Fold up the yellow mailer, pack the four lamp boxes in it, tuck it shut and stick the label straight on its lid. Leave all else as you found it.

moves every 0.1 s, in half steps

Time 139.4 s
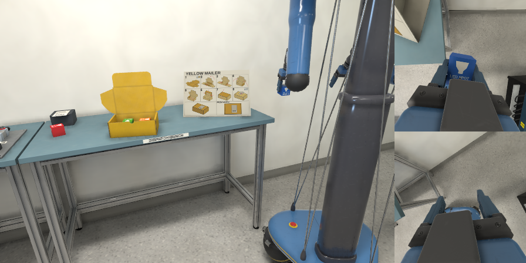C520 R706567619493586550600507502078e723540515 L622568610496594534599500513053e606539517

B486536503
B485537503
B484538504
B484540504
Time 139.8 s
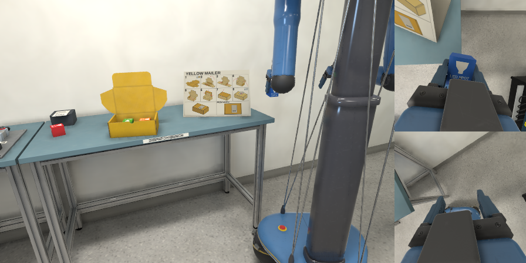C520 R687566614493586550600506503078e706540510 L603568604495594534599500514053e589539511

B484541504
B483542504
B483543504
B483544504
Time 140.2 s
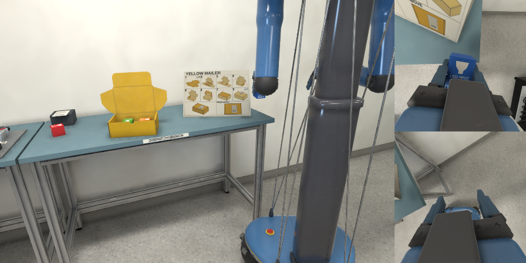C520 R666566608492586550600506504078e686540504 L583568597495594534599500516053e570539504

B482545504
B481545504
B481546505
B482547505
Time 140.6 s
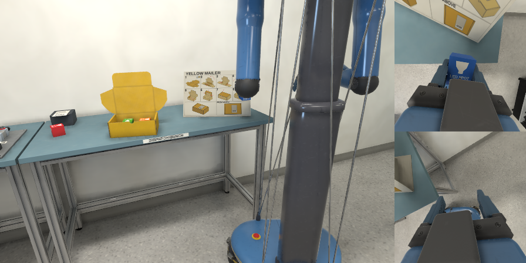C520 R644566601492586550600507505078e666540498 L561568589494594534599500517053e549539496

B481548504
B481548504
B480549505
B480550505
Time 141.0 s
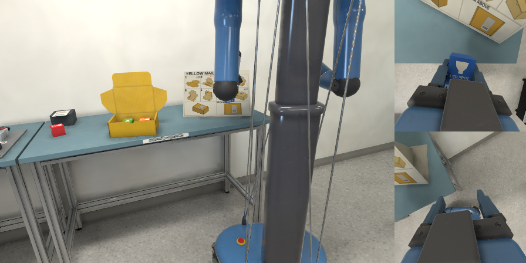C520 R623566595491586550600506507078e644540491 L540568581494594534598500518053e527539487

B480550505
B480549505
B480549505
B480550505
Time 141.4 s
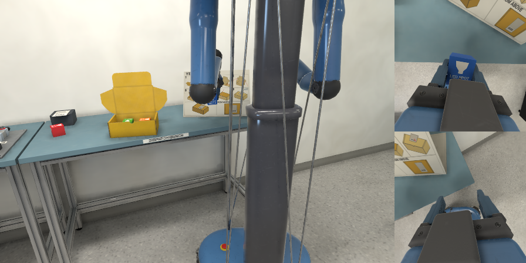C520 R596566586490586549599506508078e621540483 L513568571494594534598500520053e504539478

B480550504
B480550504
B480550505
B480549505
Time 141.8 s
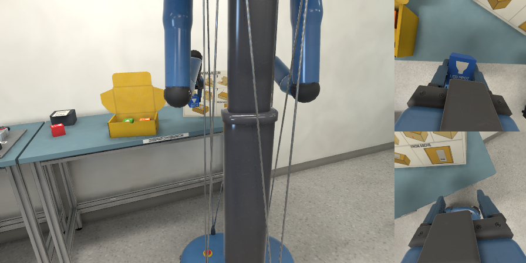C520 R575566578490586549599506510078e599540475 L492568563493594534598500521053e482539468

B481549505
B481548505
B481548504
B481547504
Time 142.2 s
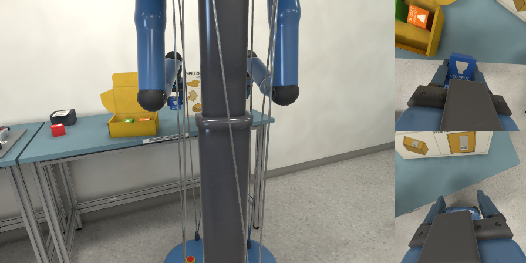C520 R552566570489586549599506511078e577540467 L469568553493594534597500522053e460539458

B481547505
B481546505
B482545504
B483544504
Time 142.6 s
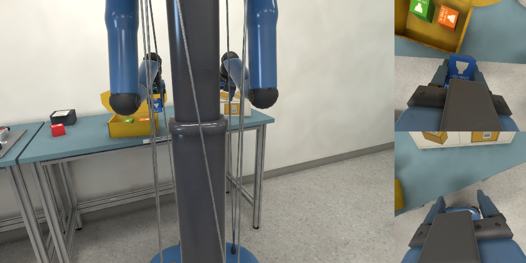C520 R530566561488586549599506512078e556540459 L447568543492594534597499524053e440539449

B483544504
B483542504
B483541504
B484540504
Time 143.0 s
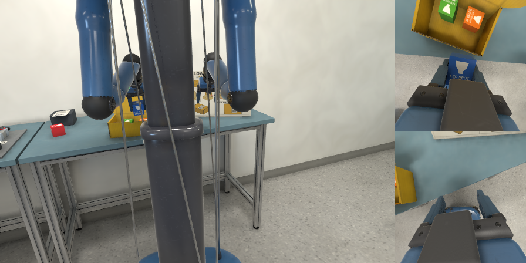C520 R507566553488586549599506514078e537540452 L425568534492594534597500525053e421539440

B485539504
B485537503
B485536503
B486535503
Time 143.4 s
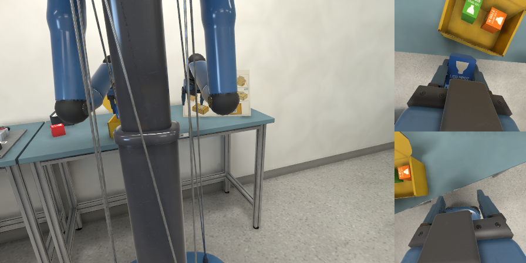C520 R490566545487586549599506515078e521540445 L408568525491594534596499526053e405539432

B487533503
B487532503
B488530503
B489529503
